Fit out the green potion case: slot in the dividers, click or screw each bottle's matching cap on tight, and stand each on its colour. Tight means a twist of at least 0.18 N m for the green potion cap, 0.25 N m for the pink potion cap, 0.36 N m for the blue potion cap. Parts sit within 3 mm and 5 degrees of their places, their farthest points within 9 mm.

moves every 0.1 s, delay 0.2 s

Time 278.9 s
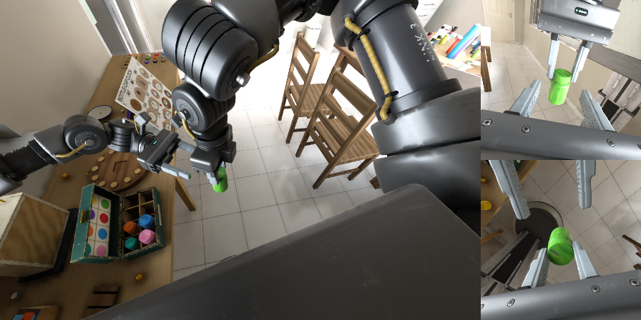C556 R486595305500600499527501596038e535506339 L472592310594513467467500406063e371569274 E480554

B500500509
B500500509
B500500509
B500500509
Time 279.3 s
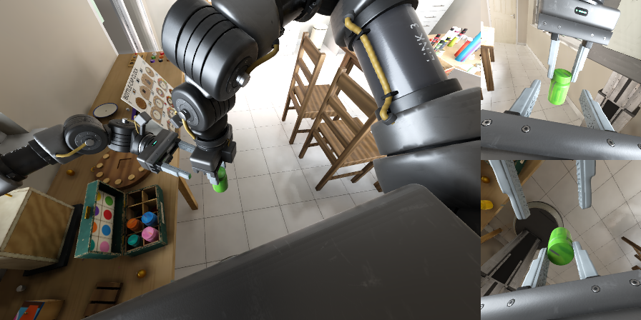C556 R486595305500600499527501596038e534506339 L472592310594513467467500406063e371569274 E480554

B500500509
B500500508
B500500508
B500500508
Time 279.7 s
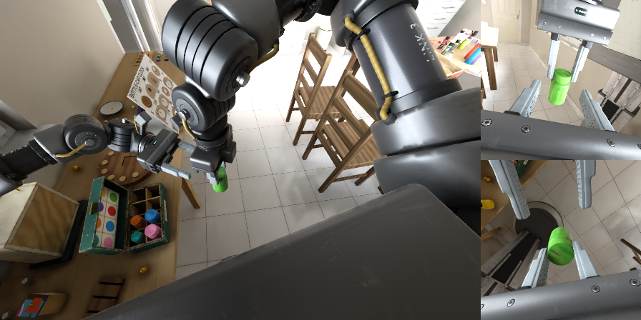C556 R486595305500600499527501596038e535506339 L472592310594513467467500406063e371569274 E480554

B500500508
B500500507
B500500507
B500500507
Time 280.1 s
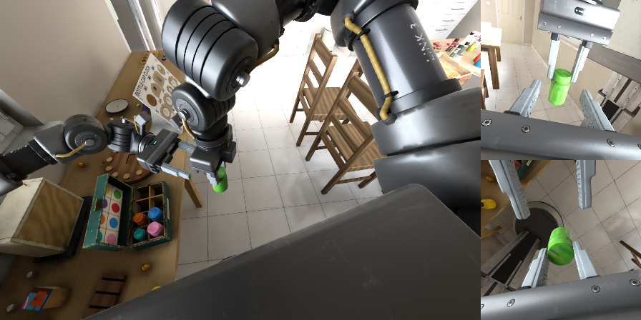C556 R486595305500600499527501596038e535506339 L472592310594513467467500406063e371569274 E480554

B500500506
B500500505
B500500505
B500500504
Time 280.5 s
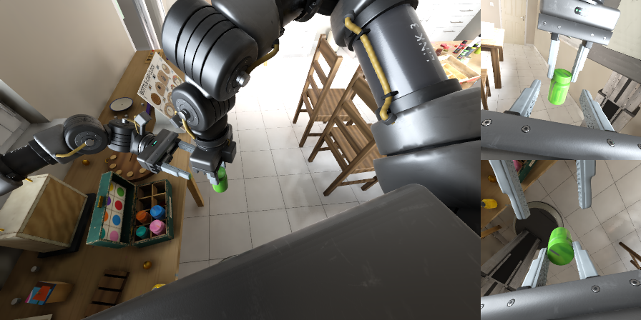C556 R486595305500600499527501596038e535506339 L472592310594513467467500406063e371569274 E480554

B500500503
B500500503
hold
hold
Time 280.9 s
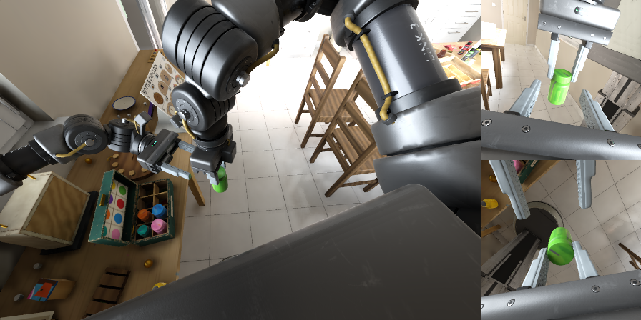C556 R486595305500600499527501596038e535506339 L472592310594513467467500406063e371569274 E480554

B500500500
hold
B500500501
B500500502
B500500503
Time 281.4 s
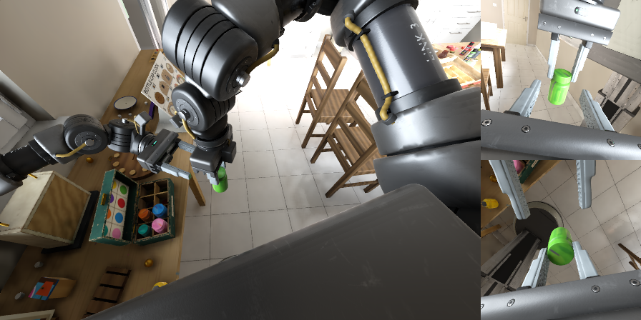C556 R486595305500600499527501596038e535506339 L472592310594513467467500406063e371569274 E480554

B500500503
B500500504
B500500505
B500500505
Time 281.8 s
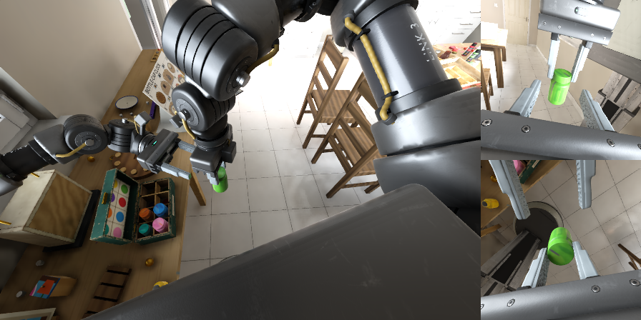C556 R486595305500600499527501596038e535506339 L472592310594513467467500406063e371569274 E480554

B500500505
B500500506
B500500507
B500500507
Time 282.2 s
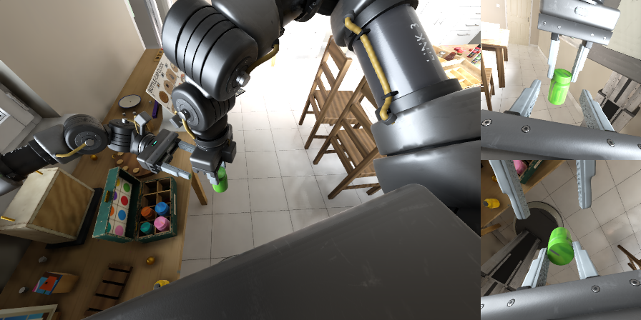C556 R486595305500600499527501596038e535506339 L472592310594513467467500406063e371569274 E480554

B500500508
B500500508
B500500508
B500500508
